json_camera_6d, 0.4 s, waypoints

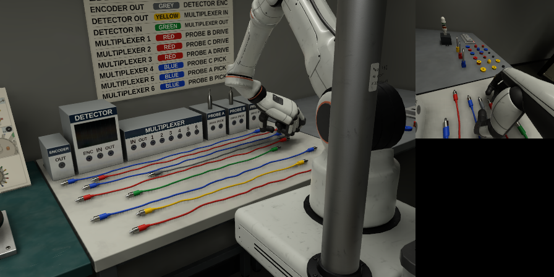R 263 -20 1372, 11 72 68, 98 2 -18, 27, tips 23 33 155, 23 100 156, 8 62 105, -14 57 94, -30 56 84. Base. Camera 482, -4 -94 -34
{"arm": {"position": [0.263, -0.020, 1.372], "rotation": [0.140, -0.691, 0.709, 0.984, 0.019, -0.176], "gripper": 0.027, "thumb": [0.023, 0.033, 0.155], "index": [0.023, 0.100, 0.156], "middle": [0.008, 0.062, 0.105], "ring": [-0.014, 0.057, 0.094], "little": [-0.030, 0.056, 0.084]}, "base": [0.000, 0.000, 0.000]}

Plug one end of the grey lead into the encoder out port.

{"arm": {"position": [0.267, 0.000, 1.390], "rotation": [0.106, -0.694, 0.712, 0.989, 0.003, -0.145], "gripper": 0.028, "thumb": [0.023, 0.032, 0.155], "index": [0.023, 0.101, 0.156], "middle": [0.008, 0.062, 0.105], "ring": [-0.014, 0.057, 0.093], "little": [-0.030, 0.056, 0.084]}, "base": [0.000, 0.000, 0.001]}
